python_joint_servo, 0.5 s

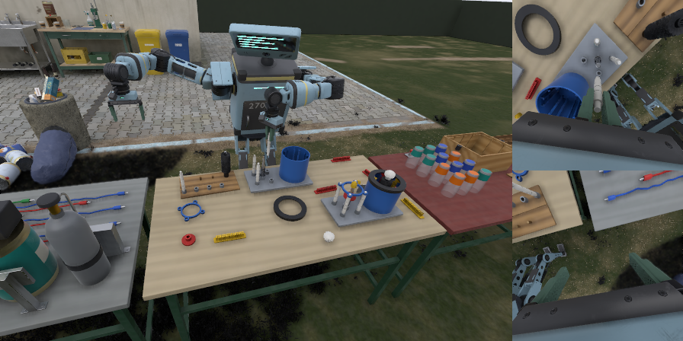R joints 67 119 -52 87 109 -90 -25, 223 -709 329, 0 0 -100, 0 -100 0, 110. L joints 122 5 -94 96 -78 86 30, 398 -57 259, 0 0 -100, -87 -49 0, 15. Torso joints 460. Base. Camera 1400 -396 833, -77 22 -59, 24 97 4
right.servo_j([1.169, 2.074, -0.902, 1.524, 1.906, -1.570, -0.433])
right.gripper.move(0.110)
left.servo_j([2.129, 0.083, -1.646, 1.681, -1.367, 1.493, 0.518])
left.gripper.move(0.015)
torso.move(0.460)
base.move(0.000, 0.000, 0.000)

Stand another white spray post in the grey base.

left.servo_j([1.991, 0.098, -1.773, 1.763, -1.534, 1.366, 0.581])
left.gripper.move(0.010)
